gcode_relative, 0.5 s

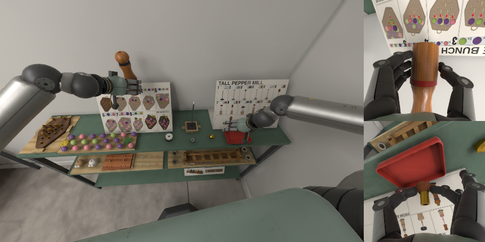R 484 -418 63, 41 -6 -91, 40 91 12, 23, tips 0 -23 129, 23 78 145, 0 18 132, -23 77 145. L 683 122 303, 75 -40 -53, 47 88 0, 52, tips 0 36 145, 23 -31 146, 0 -33 146, -23 -30 146. Base. Camera 131 -16 636, 64 -13 -76, -19 -98 0

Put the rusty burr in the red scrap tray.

T1 G91 G1 X11.4 Y-2.7 Z-45.0 A0.0 B0.0 C0.0 S8.3
T1 M100 (thumb) 0.0 -2.6 1.3
T1 M100 (middle) 0.0 4.9 3.4
T2 G91 G1 X0.0 Y0.0 Z0.0 A0.0 B0.0 C0.0 S36.4
T2 M100 (thumb) 0.0 0.1 -1.0
T2 M100 (ring) 0.0 -0.7 1.0
